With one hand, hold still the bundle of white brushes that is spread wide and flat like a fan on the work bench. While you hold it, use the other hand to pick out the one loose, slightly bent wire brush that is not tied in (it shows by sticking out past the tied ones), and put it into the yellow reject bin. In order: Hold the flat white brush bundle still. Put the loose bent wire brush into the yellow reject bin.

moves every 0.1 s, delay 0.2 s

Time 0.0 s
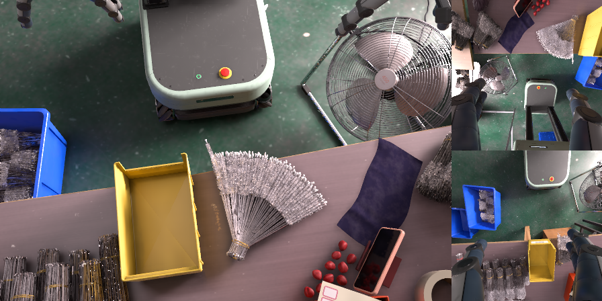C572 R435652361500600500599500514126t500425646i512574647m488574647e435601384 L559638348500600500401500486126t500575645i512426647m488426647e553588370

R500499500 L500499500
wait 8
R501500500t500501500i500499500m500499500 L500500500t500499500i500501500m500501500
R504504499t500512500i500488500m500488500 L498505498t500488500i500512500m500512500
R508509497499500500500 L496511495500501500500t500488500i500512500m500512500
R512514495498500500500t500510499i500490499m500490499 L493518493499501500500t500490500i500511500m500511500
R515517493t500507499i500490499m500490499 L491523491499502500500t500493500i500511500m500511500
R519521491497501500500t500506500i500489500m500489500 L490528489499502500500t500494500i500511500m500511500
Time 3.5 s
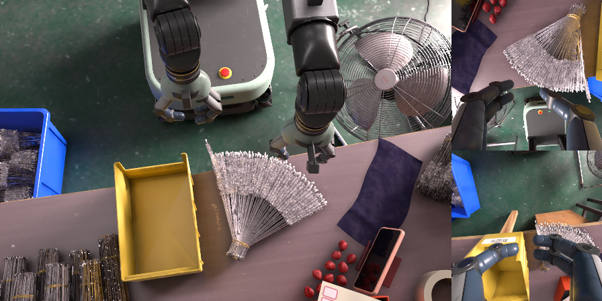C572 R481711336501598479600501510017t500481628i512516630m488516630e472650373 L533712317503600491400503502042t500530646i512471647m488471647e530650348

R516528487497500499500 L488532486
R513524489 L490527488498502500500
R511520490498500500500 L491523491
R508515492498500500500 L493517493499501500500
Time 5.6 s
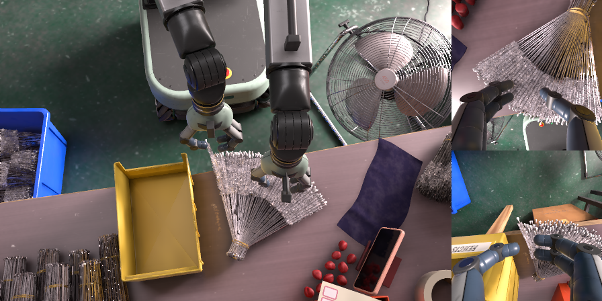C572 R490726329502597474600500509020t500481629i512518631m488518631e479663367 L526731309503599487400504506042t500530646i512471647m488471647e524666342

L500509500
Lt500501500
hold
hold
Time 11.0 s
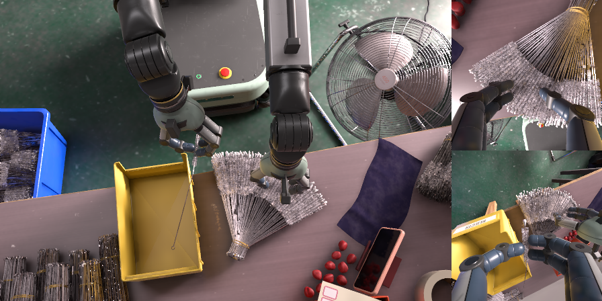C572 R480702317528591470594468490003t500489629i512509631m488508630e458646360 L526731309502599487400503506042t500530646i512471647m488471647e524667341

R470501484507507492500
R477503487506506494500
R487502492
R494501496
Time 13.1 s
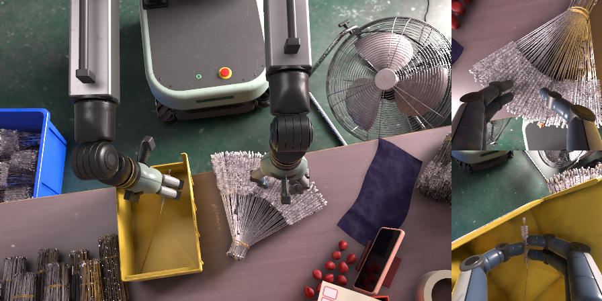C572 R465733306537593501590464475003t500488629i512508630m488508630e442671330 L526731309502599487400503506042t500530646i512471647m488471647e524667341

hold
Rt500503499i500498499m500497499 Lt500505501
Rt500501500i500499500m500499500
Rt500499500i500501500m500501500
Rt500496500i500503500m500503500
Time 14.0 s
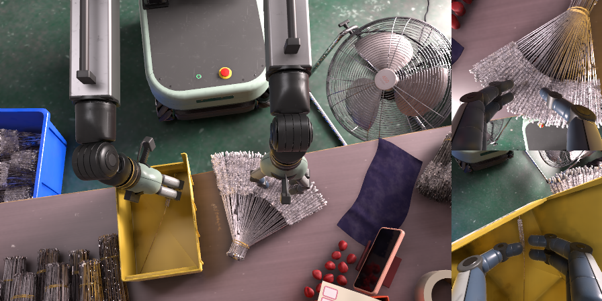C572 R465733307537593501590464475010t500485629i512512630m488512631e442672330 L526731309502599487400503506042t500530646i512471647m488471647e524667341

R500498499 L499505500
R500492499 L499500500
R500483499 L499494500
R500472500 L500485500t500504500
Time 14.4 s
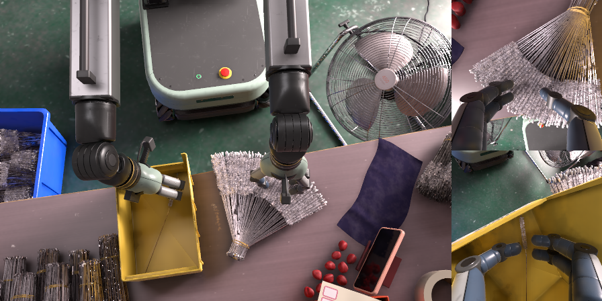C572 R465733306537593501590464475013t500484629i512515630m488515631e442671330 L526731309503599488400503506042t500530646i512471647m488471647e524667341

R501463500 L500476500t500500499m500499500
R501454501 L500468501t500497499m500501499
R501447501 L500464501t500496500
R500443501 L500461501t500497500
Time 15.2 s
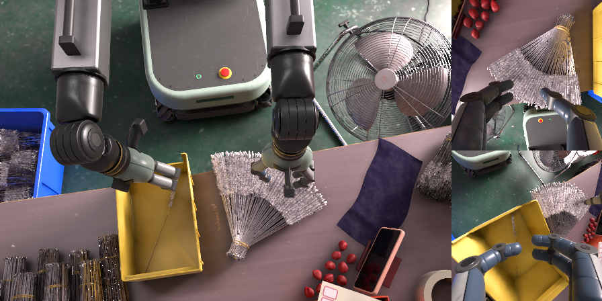C572 R465703306537593501590465475014t500484629i512515630m488515631e442644331 L526713309503599487400504506042t500530646i512471647m488471646e523650342

R500468500 L500478501
R500480500 L500486500
hold
hold
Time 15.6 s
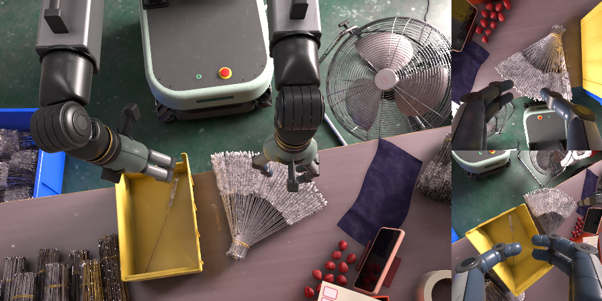C572 R465690306537593501590465475014t500484629i512515630m488515631e442634331 L526703309503599487400504506042t500530646i512471647m488471646e523643342

hold
hold
hold
hold
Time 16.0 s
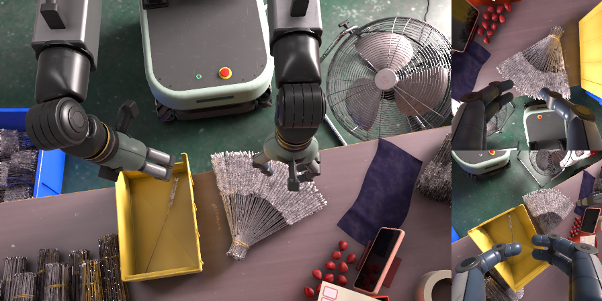C572 R465689306537593501590465475014t500484629i512515630m488515631e442634331 L526703309503599487400504506042t500530646i512471647m488471646e523642342

R500499501
hold
hold
R500498501
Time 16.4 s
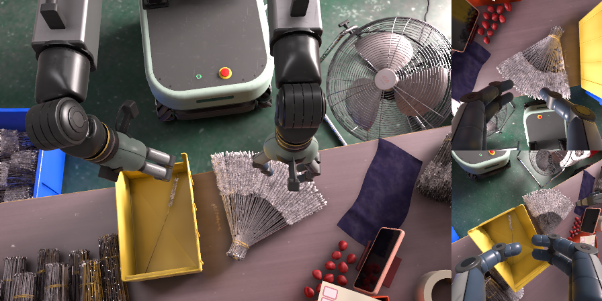C572 R465689306537593501590465475014t500484629i512515630m488515631e442634331 L526703309503599487400504506042t500530646i512471647m488471646e523643342

hold
hold
hold
hold
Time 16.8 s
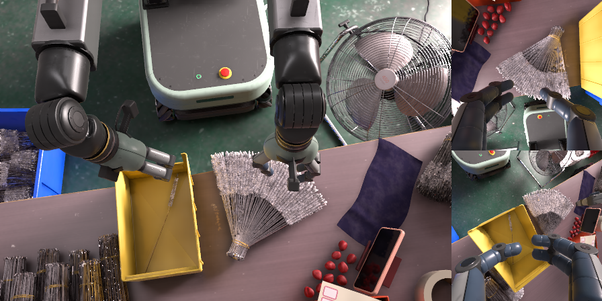C572 R465689306537593501590465475014t500484629i512515630m488515631e442634331 L526703309503599487400504506042t500530646i512471647m488471646e523643342

done
